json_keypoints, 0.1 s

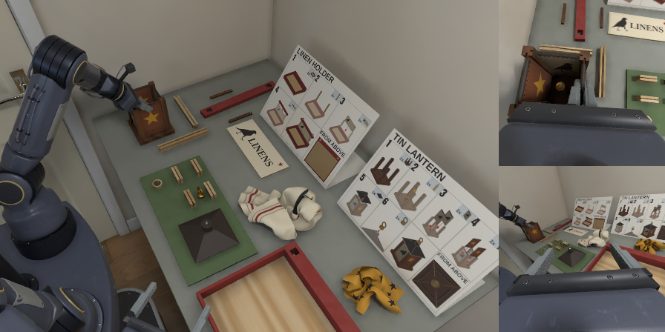R 302 -288 1081, 75 63 -18, 64 -77 -5, 110. L 468 451 944, 62 2 -79, 3 -100 0, 6. Base. Camera 278 -626 1860, 31 57 -76, 88 -48 0
{"right": {"points": [211.5, -364.3, 1102.0, 260.3, -238.2, 1083.5, 343.2, -338.2, 1077.5]}, "left": {"points": [394.5, 448.6, 1038.4, 468.7, 438.0, 943.8, 468.0, 463.8, 943.9]}, "base": [0.0, 0.0, 0.000]}

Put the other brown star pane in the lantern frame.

{"right": {"points": [211.4, -364.2, 1102.0, 260.3, -238.1, 1083.5, 343.1, -338.1, 1077.6]}, "left": {"points": [394.4, 448.9, 1038.8, 468.9, 429.4, 944.1, 467.7, 473.1, 944.3]}}
